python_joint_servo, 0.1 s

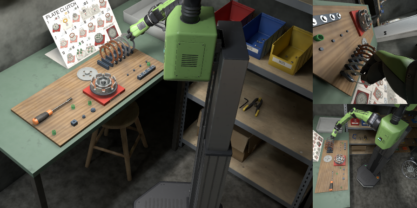R joints -41 70 59 36 12, 294 -654 968, 44 -45 -78, 70 72 -2, 0, tips 15 40 124, 24 51 125, 6 52 125, -10 42 56. Torso joints 893. Base. Camera 166 1281 2317, -1 -73 -69, -100 -2 4
arm.servo_j([-0.720, 1.215, 1.025, 0.625, 0.205])
arm.gripper.move(0.000)
arm.move_thumb(0.015, 0.040, 0.124)
arm.move_index(0.024, 0.051, 0.125)
arm.move_middle(0.006, 0.052, 0.125)
arm.move_ring(-0.010, 0.042, 0.056)
torso.move(0.893)
base.move(0.000, 0.000, 0.000)

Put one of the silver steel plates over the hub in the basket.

arm.servo_j([-0.707, 1.202, 0.992, 0.687, 0.157])
arm.move_thumb(0.018, 0.061, 0.115)
arm.move_index(0.021, 0.041, 0.122)
arm.move_middle(0.005, 0.042, 0.120)
arm.move_ring(-0.010, 0.042, 0.057)
